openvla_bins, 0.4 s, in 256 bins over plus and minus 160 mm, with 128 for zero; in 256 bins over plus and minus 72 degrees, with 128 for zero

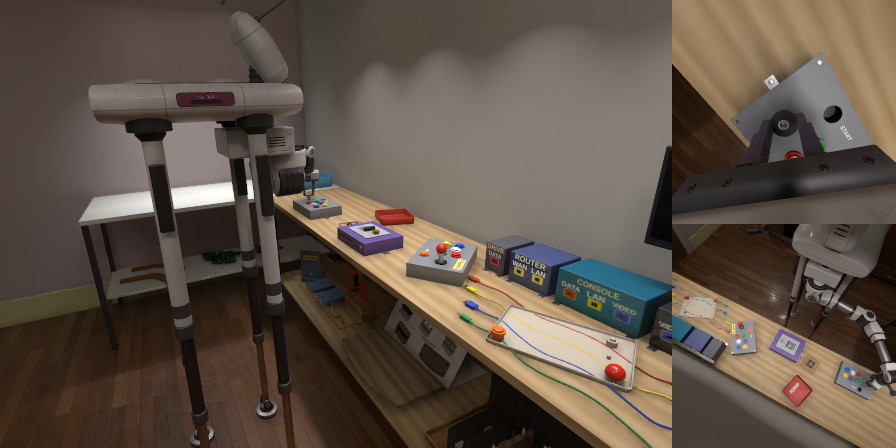R -143 -162 1959, 2 90 43, 100 -4 5, 34. Base. Camera 525, -3 -95 -31

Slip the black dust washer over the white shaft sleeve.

128 135 130 128 128 128 62 128 128 128
